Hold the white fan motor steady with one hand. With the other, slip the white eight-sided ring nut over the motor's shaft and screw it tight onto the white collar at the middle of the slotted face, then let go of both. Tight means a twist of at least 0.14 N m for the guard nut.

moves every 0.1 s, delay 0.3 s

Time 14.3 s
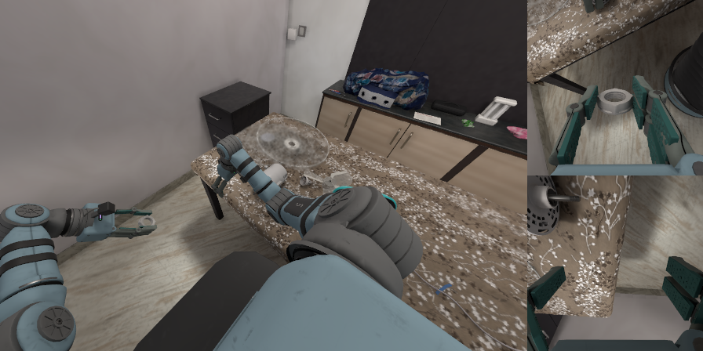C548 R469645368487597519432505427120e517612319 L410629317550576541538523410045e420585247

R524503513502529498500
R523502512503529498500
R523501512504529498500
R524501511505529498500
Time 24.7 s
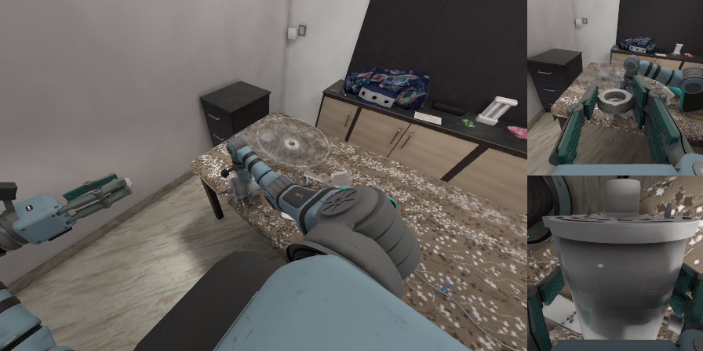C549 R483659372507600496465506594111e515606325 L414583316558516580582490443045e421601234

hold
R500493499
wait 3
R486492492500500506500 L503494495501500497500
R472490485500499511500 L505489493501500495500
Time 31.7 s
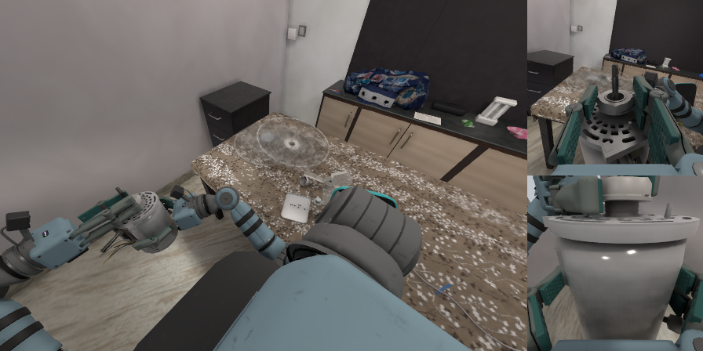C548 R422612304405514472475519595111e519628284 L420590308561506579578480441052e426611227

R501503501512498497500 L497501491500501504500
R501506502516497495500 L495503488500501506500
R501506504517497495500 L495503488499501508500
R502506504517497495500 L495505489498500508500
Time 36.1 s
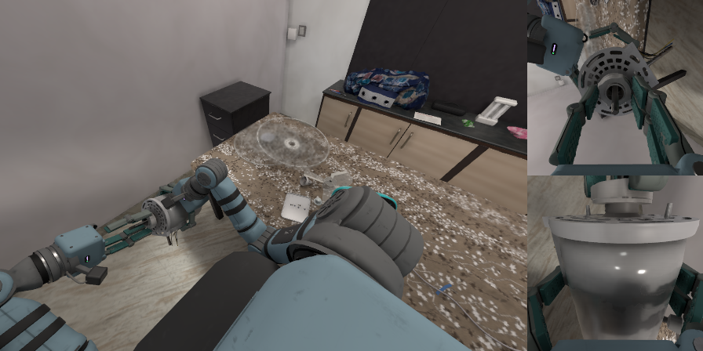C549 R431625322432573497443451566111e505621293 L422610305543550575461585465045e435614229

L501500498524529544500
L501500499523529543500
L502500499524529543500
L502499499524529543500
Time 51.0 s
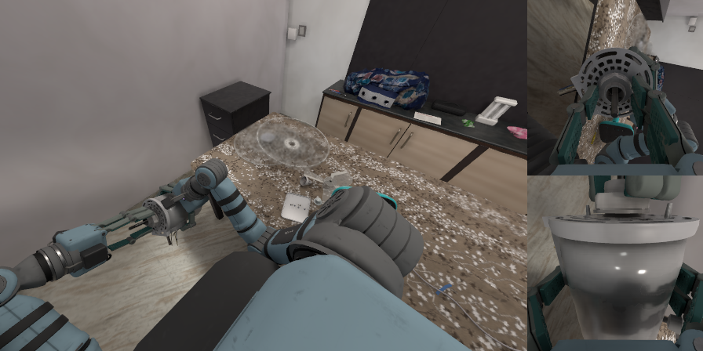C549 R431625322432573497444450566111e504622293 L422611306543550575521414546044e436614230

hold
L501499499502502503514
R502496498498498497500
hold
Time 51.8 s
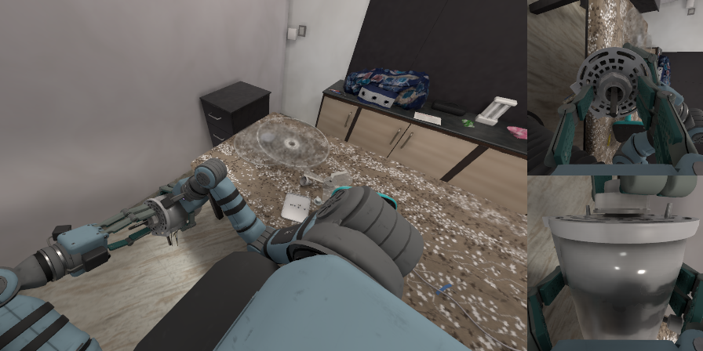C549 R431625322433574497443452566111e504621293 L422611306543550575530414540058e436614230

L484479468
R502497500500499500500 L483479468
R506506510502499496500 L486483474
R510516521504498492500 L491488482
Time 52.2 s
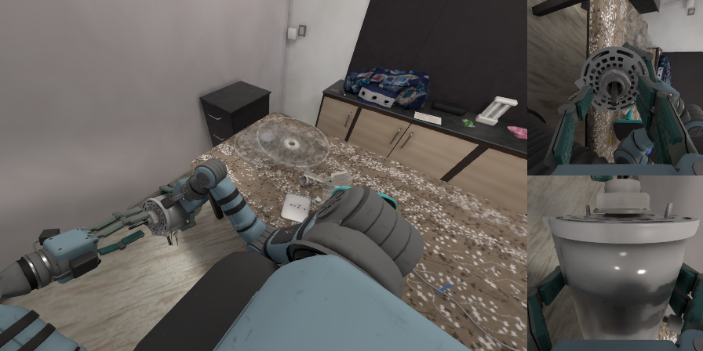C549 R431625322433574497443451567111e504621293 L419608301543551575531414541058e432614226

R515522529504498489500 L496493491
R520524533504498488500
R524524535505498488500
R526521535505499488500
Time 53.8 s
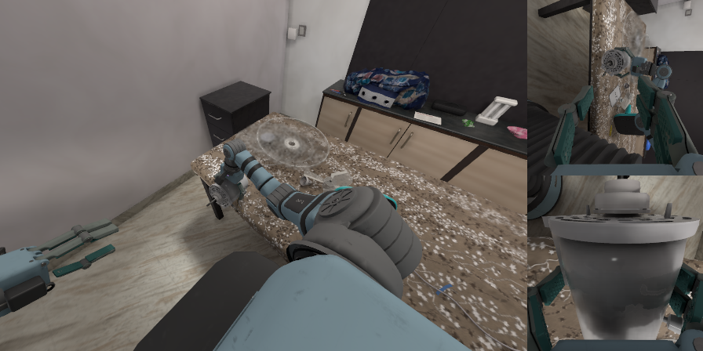C549 R468656368481598501420484558111e517610322 L413600290543551575531414540058e421612217

R545497522499503492500
R545495520499503493500
R546494518499503493500
R544495515499504493500
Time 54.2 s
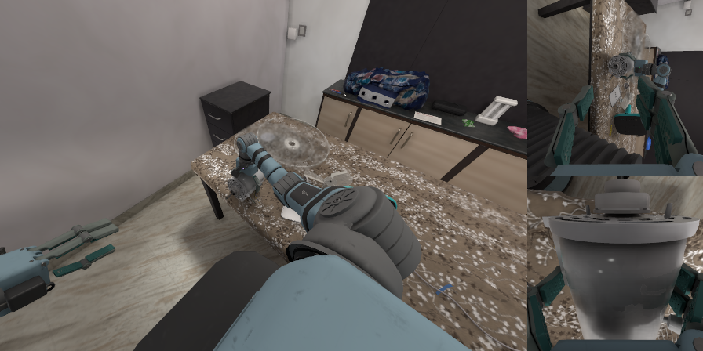C549 R486659379493600499421495561111e522604328 L413600290543551575531414540058e421612217

R534502510499503495500
R523509506499502497500
R510510502500501498500
R503508500
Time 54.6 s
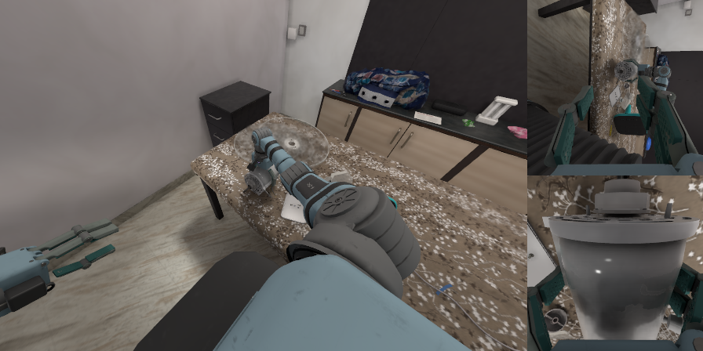C549 R504659386502600497424504564111e527599333 L413600290543551575531414540058e420612217

R500506499
R499504498
R499500499
R500497499
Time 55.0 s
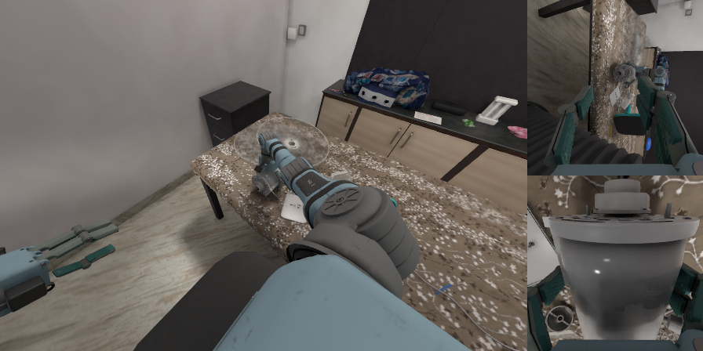C549 R510666388506600496425507566111e526597334 L413600290543551575531414541058e420612216

hold
hold
hold
L500499498
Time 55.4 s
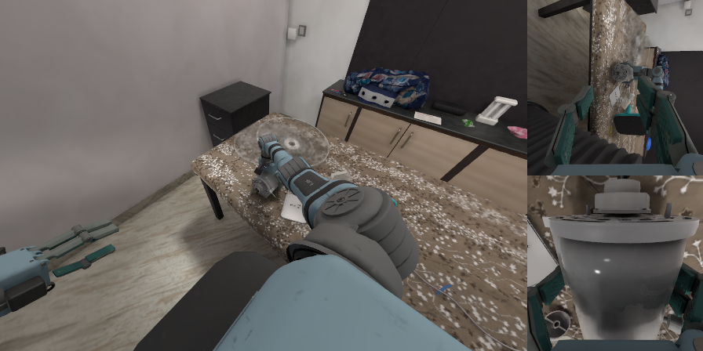C549 R510668388506600496425507566111e525597335 L413600290543551575531414540058e420612217

L499499498
hold
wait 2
R500500499500500501510
hold
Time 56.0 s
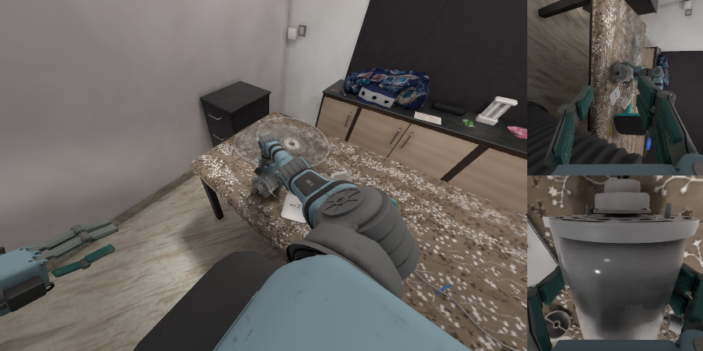C549 R510668388506600496425507566111e525597334 L413600290543551575531414540058e420612217

hold
R500500500
R499494501501500499500
R499481500502500498500
R497471499504499496500 L500500499
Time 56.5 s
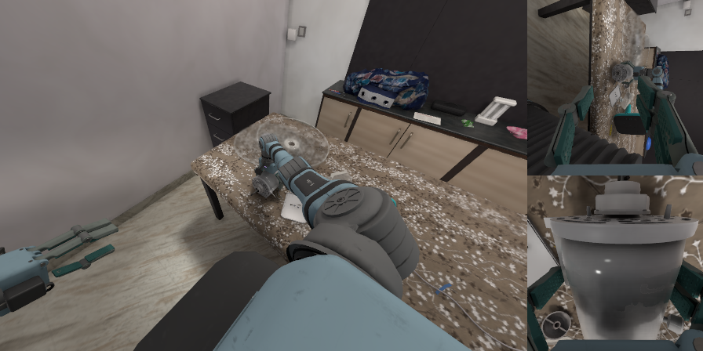C548 R510668389505600496425506566120e525597336 L413600290543550575531414540058e420612218

R494467497506498493500
R492467494508498491500
R490468491510498490500
R491471490510499491500
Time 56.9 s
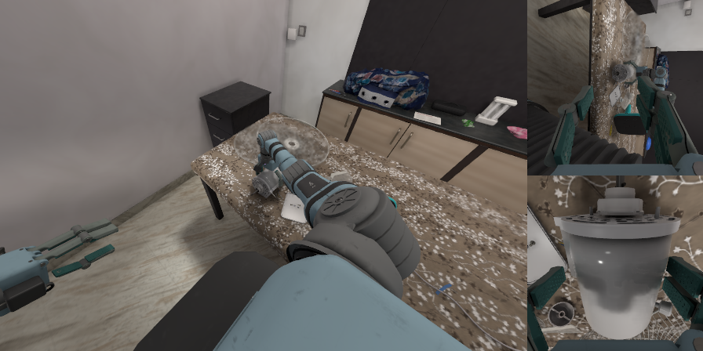C548 R509661389508600500425506566120e528599334 L413600290543550575531414540058e420612217

R493477491509501493500
R496486494506501496500
R499494497
hold
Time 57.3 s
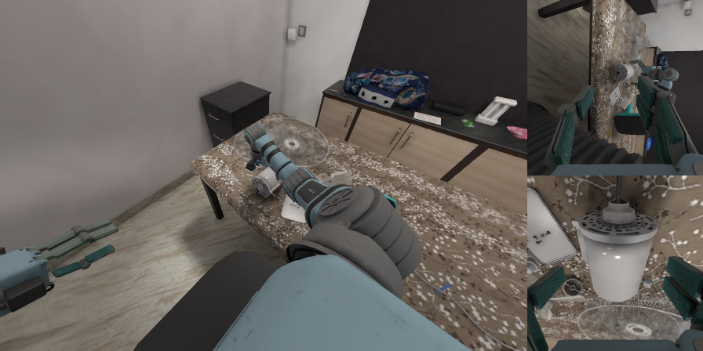C548 R506648386520597515424506565120e529604330 L413600290543550575531414540058e420612217

R500500500
hold
hold
hold
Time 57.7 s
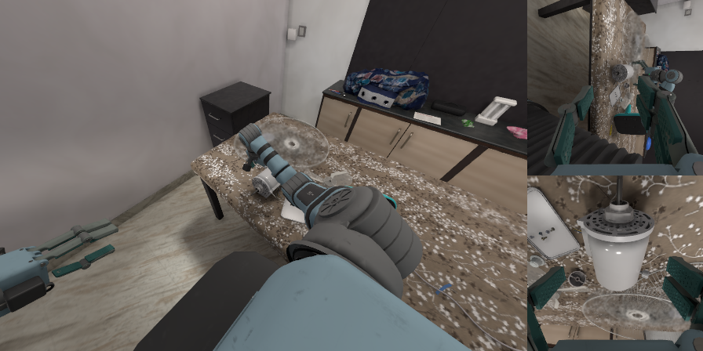C548 R505644384523595520425505566120e528606328 L413600290543550575531414540058e420612217

hold
hold
hold
hold
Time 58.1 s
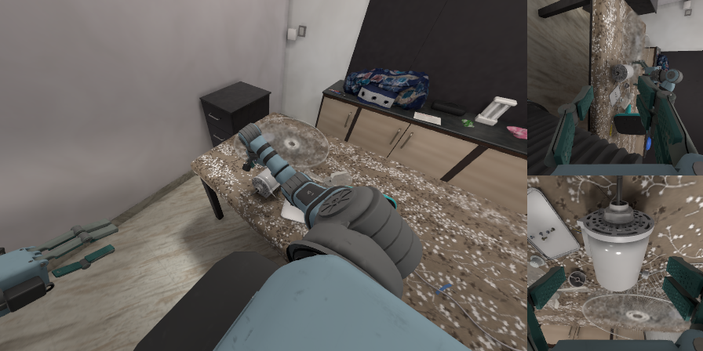C548 R505644384524595520425505566120e528606328 L413600290543550575531414540058e420612217

hold
hold
hold
hold
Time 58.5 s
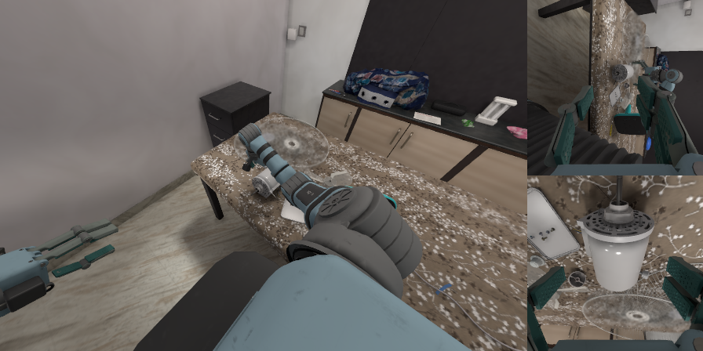C548 R505644384524595520425505566120e528606328 L413600290543550575531414540058e420612217

done
